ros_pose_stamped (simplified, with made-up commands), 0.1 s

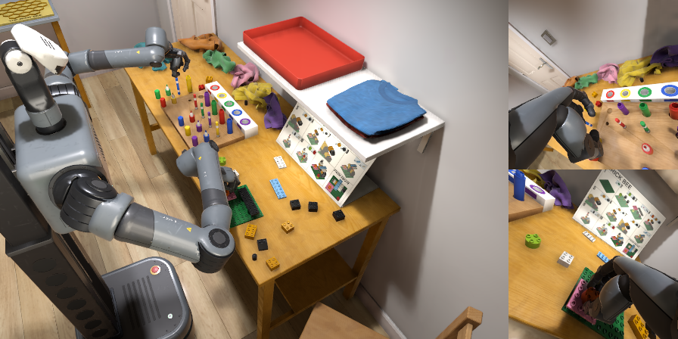R 469 -14 56, 0 1 -100, 100 -4 0, 24, tips 16 27 123, 25 67 124, 6 68 124, -14 43 56. L 497 499 234, -1 0 -100, -70 -72 1, 13, tips 17 -26 107, 26 -67 109, 6 -44 75, -13 -40 67. Base. Camera 193 -824 1045, 30 62 -72, 90 -43 1
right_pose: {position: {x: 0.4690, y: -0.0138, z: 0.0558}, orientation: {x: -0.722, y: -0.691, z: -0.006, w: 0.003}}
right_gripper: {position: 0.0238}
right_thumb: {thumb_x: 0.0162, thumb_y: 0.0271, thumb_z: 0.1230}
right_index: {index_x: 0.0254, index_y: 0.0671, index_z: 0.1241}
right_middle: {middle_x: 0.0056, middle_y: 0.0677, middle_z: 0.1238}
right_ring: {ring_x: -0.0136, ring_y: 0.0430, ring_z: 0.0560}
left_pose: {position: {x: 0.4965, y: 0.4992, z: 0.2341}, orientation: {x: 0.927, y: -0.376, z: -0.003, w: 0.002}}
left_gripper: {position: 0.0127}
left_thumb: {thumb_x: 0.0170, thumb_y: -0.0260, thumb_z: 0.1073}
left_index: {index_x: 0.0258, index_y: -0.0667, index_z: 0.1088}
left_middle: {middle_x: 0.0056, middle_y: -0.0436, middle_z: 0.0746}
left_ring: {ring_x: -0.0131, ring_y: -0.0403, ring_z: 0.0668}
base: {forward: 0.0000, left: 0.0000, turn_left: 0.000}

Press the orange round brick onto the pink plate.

right_pose: {position: {x: 0.4690, y: -0.0136, z: 0.0555}, orientation: {x: -0.722, y: -0.692, z: -0.006, w: 0.003}}
right_gripper: {position: 0.0273}
right_thumb: {thumb_x: 0.0162, thumb_y: 0.0252, thumb_z: 0.1230}
right_index: {index_x: 0.0254, index_y: 0.0697, index_z: 0.1242}
right_middle: {middle_x: 0.0056, middle_y: 0.0702, middle_z: 0.1240}
right_ring: {ring_x: -0.0135, ring_y: 0.0431, ring_z: 0.0559}
left_pose: {position: {x: 0.4971, y: 0.4991, z: 0.2338}, orientation: {x: 0.927, y: -0.376, z: -0.003, w: 0.002}}
left_gripper: {position: 0.0125}
left_thumb: {thumb_x: 0.0171, thumb_y: -0.0262, thumb_z: 0.1074}
left_index: {index_x: 0.0254, index_y: -0.0662, index_z: 0.1087}
left_middle: {middle_x: 0.0056, middle_y: -0.0436, middle_z: 0.0742}
left_ring: {ring_x: -0.0132, ring_y: -0.0404, ring_z: 0.0662}
